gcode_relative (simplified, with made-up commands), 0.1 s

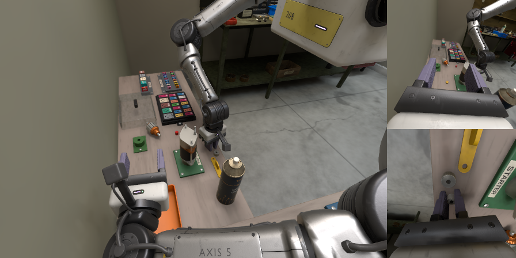R 320 -2 14, 0 0 -100, 95 30 0, 15. L 571 210 268, -12 -99 0, -99 12 0, 62. Base. Camera 542 468 591, -21 -69 -69, -96 27 3

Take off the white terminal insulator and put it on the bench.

T1 G91 G1 X0.0 Y0.0 Z0.0 A0.0 B0.0 C0.0 S26.2
